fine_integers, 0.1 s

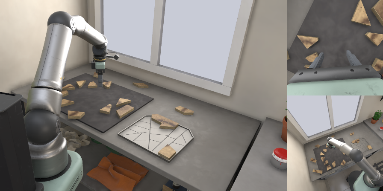R 646 40 92, -1 0 -100, -93 -38 1, 75. Base. Camera -553 -440 685, 87 17 -46, 22 -97 6
64598,4042,9169,26044,-17495,-60,7530,0,0,0

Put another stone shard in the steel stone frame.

66632,9085,9155,27104,-15907,-57,7530,-1,-9,-1
